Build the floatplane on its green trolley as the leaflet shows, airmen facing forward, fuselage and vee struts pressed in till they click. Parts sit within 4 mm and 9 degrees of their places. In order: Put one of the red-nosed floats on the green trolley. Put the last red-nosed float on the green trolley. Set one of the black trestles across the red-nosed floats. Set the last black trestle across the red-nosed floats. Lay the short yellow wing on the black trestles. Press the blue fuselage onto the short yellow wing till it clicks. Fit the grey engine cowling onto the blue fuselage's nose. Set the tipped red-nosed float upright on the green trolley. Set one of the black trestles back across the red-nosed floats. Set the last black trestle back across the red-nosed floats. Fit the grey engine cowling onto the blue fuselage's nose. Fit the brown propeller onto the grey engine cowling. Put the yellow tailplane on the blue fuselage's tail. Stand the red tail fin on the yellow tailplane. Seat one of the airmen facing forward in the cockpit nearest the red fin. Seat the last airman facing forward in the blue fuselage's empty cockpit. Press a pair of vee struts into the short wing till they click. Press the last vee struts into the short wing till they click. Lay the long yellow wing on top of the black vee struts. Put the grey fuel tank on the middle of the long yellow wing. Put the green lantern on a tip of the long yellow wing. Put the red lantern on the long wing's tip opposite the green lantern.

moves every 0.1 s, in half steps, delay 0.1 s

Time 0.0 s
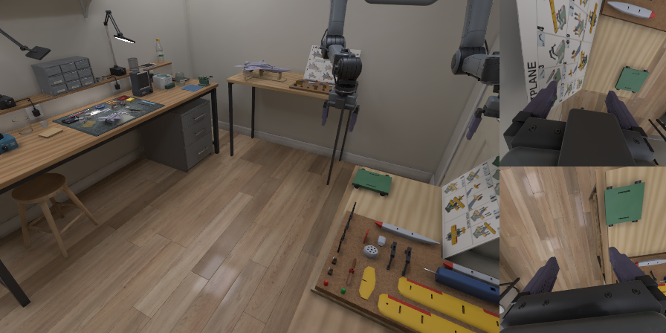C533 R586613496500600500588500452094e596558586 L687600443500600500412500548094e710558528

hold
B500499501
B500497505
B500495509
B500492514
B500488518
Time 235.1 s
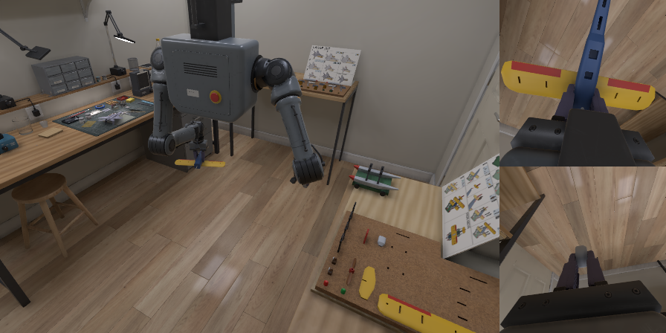C533 R579721552523591535416500555019e553632453 L431721605500600500600500492032e409645520

hold
hold
hold
R500498500 L500496500
R500494500 L500492500
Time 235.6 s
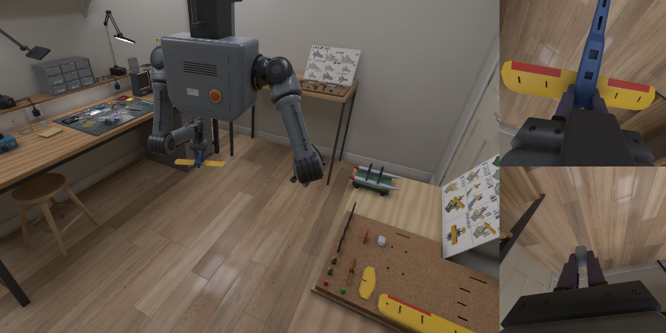C533 R579720552523591535416500555019e553631453 L431720605500600500600500492032e408645520

R500486500e500486500 L500488500e500486500
R500478500e499476502 L500480500e502476501
R500474500e499472502 L499472502e502470501
R500468500e500466500 L502466501e500466500
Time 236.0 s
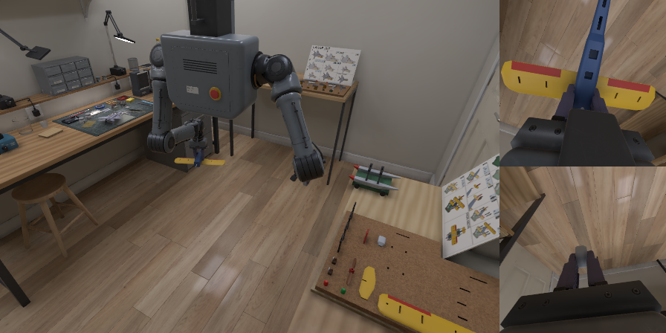C533 R579716552523591535416500555019e553627452 L431716605500600500600500492032e408640520

R500460500e500460500 L500460500e500460500
R500452500e501456498 L500454500e498458499
R500448500e500456496 L500448500e496458498
R500450500e499458497 L500450500e498458499
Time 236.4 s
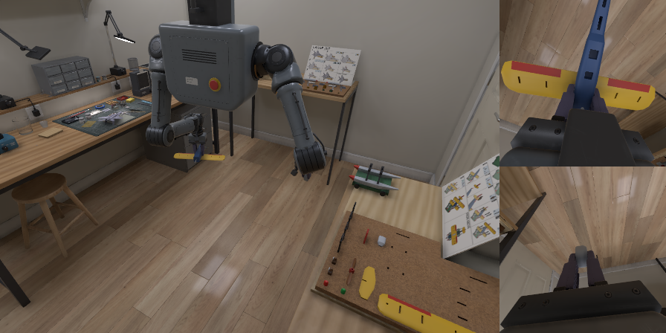C533 R579708552523591535416500555019e553620452 L431708605500600500600500492032e408633520

R500456500e500458500 L500456500e500460500
R500460500e500460500 L500458500e500460500
R500460500e500460500 L500458500e500460500
R500462500e500460500 L500462500e500460500
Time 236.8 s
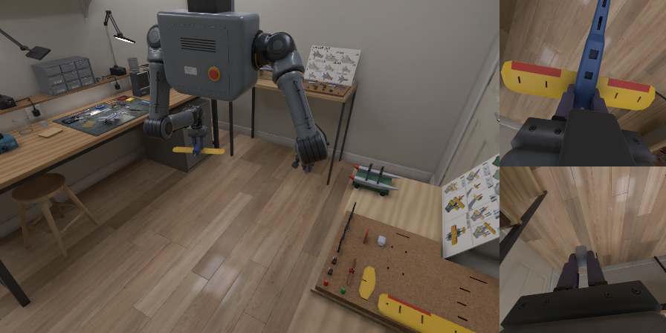C533 R579698552523591535416500555019e553610452 L431698605500600500600500492032e408624520

R500460500e500460500 L500462500e500460500
R500462500e500460500 L497462501e500460500
R500460500e500460500 L500458500e500460500
R500460500e500460500 L500458500e500460500
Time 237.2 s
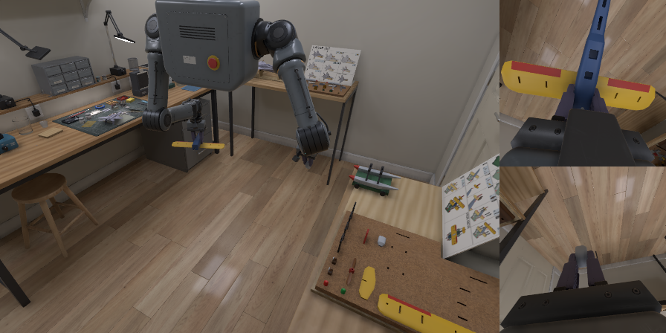C533 R579689552523591535416500555019e553601452 L431689605500600500600500492032e408615520

R502458501e500460500 L502458501e500460500
R500460500e500460500 L500460500e500460500
R499460502e500460500 L500460500e500460500
R500462500e500460500 L500462500e500460500
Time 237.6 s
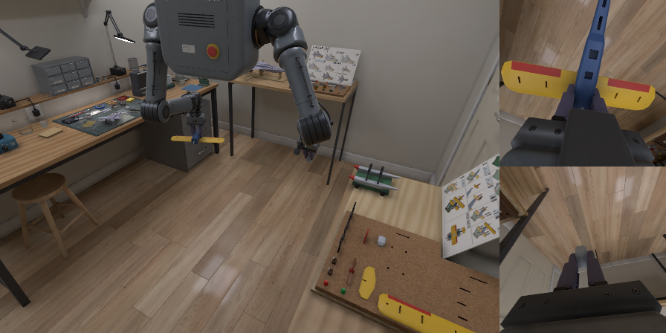C533 R579680552523591535416500555019e553592452 L431680605500600500600500492032e408606520

R500460500e500460500 L500460500e498460499
R500460500e500460500 L500460500e500460500
R500462500e500460500 L500460500e500460500
R500460500e500460500 L500458500e500460500
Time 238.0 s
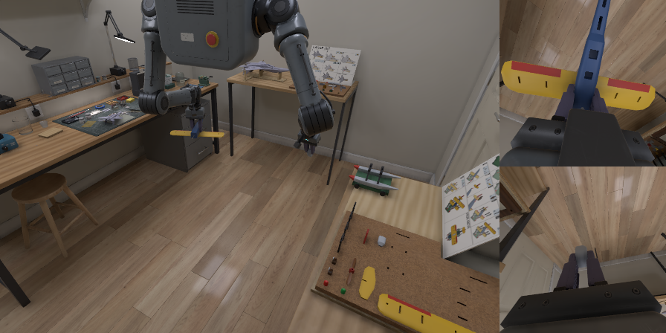C533 R579670552523591535416500555019e553581452 L431670605500600500600500492032e408595520

R500460500e500460500 L500460500e500460500
R500460500e500460500 L500460500e500460500
R500458500e500460500 L500458500e500460500
R500458500e500460500 L499458502e500460500
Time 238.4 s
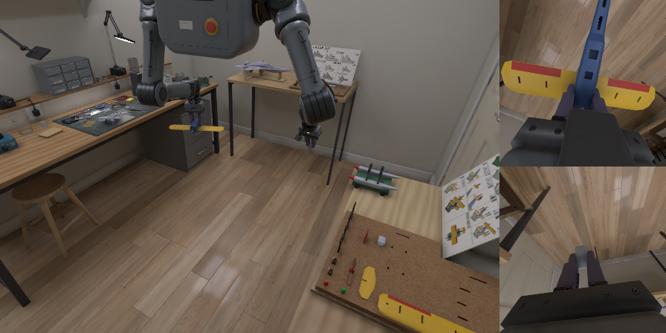C533 R579662552523591535416500555019e553574452 L431662605500600500600500492032e408588520

R500460500e500460500 L500460500e500460500
R500462500e500460500 L500462500e500460500
R500460500e500460500 L500460500e500460500
R500460500e500460500 L500460500e500460500
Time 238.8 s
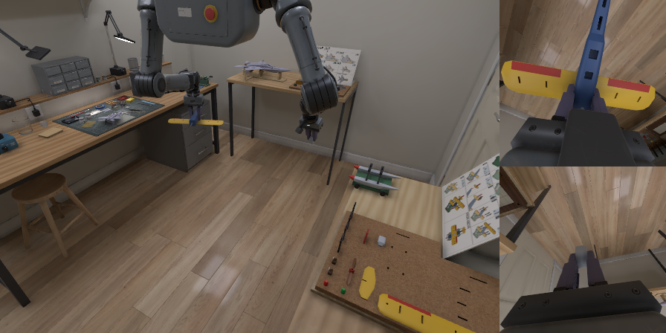C533 R579653552523591535416500555019e553565452 L431653605500600500600500492032e408579520

R500460500e500460500 L500460500e500460500
R500460500e500460500 L500460500e500460500
R500460500e500460500 L500460500e500460500
R500462500e500462500 L500462500e500460500
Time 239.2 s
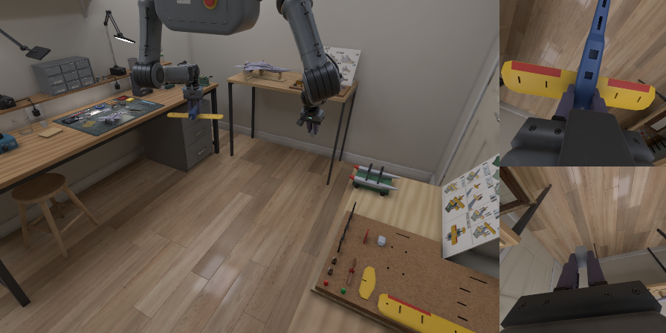C533 R579644552523591535416500555019e553556452 L431644605500600500600500492032e408570520

R500468500e501462503 L500466500e502462501
R500476500e500466504 L500474500e504464502
R500482500e498476504 L500482500e502474501
R500488500e499490502 L500490500e500488500
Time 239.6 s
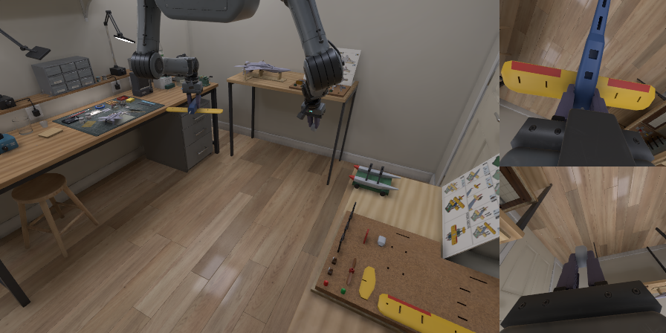C533 R579637552524591535416500555019e553548452 L431637605500600500600500492032e408562520

hold
R500498500
hold
hold
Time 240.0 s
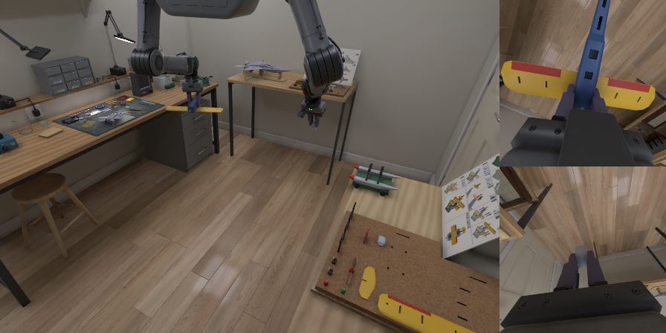C533 R579636552523591535416500555019e553547452 L431636605500600500600500492032e409560520

B500499500
B500494498
B501486496
B501477493
B501469491
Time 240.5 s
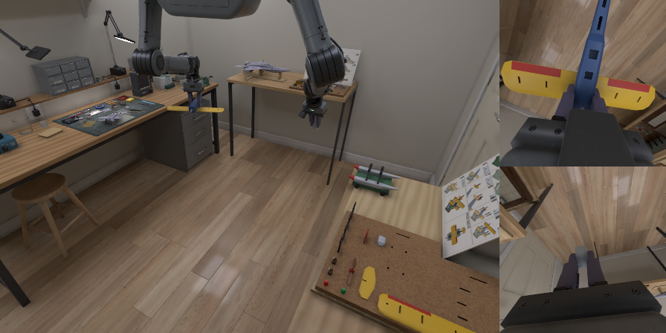C533 R583636550524591535417500556019e557547449 L435636604500600500600500491032e414560518

B501461488
B502454486
B502449485
B502444484
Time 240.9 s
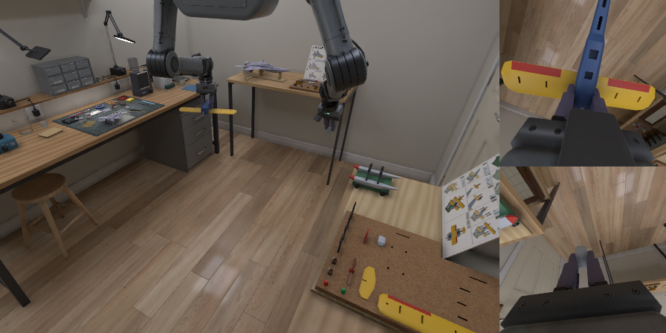C533 R598636540525591534419500558019e568547441 L452636599500600500599500488032e427560515

B502439482
B502436480
B502433480
B502432480
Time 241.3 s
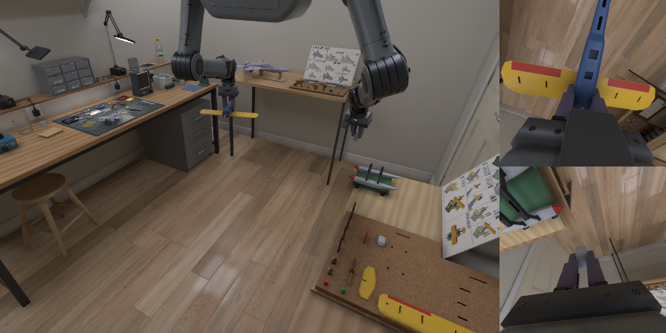C533 R624636522527591533422500563019e588547426 L481636590500600500598500483032e451560507

B502431479
B502432479
B502434480
B502436481
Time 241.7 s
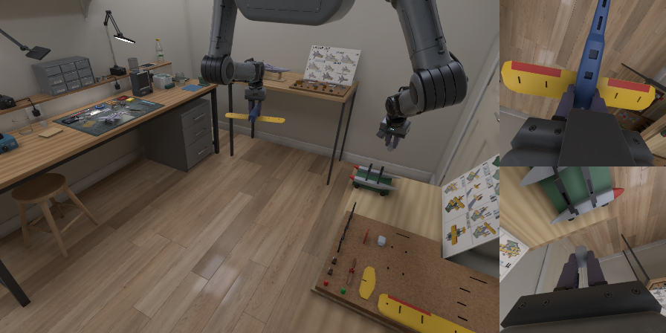C533 R652636500529591531426500568019e610547406 L514636577500600500597500476032e478560496

B502440482
B502445484
B502451485
B502457487
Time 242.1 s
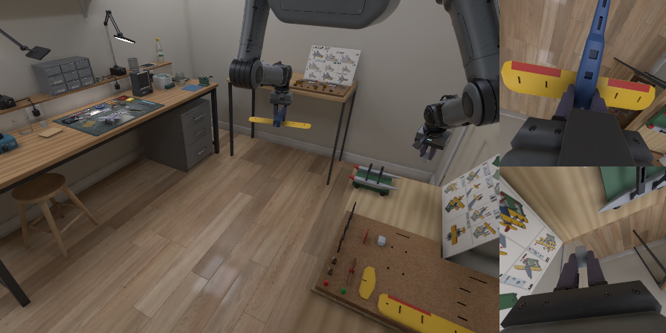C533 R675636479531591529430500572019e628547388 L542636563500600500596500471032e502560485

B501463489
B501471491
B501479494
B501487496
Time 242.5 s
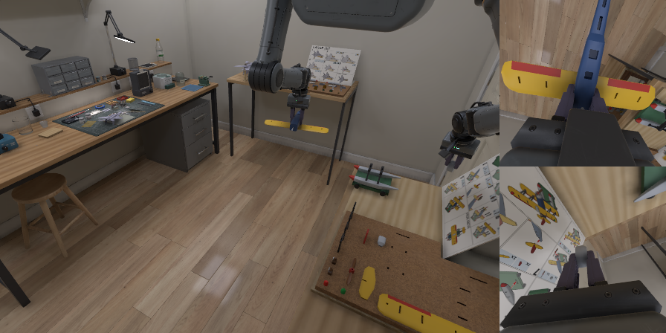C533 R690636465532591528433500574019e639547376 L559636554500600500595500468032e516560477

L499498502
hold
hold
hold
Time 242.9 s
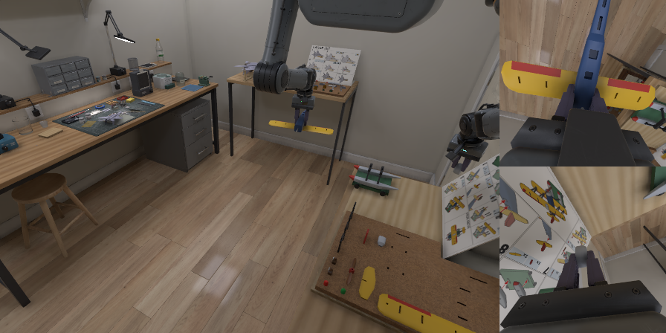C533 R692636463532591528433500575019e641547373 L563636552500600500594500467032e519560476

hold
hold
hold
R490504488494494499500 L512500490500508500500
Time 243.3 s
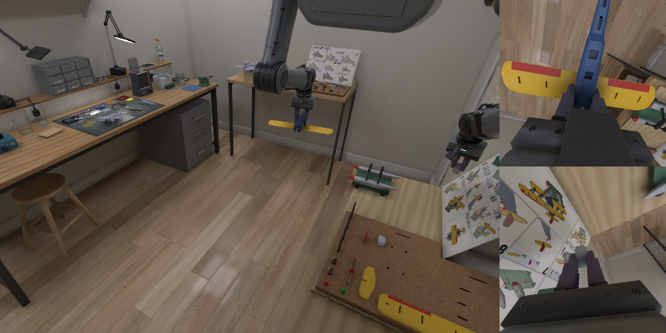C533 R692636463532591528433500575019e641547373 L562636552500600500594500467032e519560476

R480508474485484499500 L523502480500516500500
R464512457475474501500 L537506467500526500500
R452516444465466503500 L553508453500538500500
R443520431460458504500 L566508441500546500500
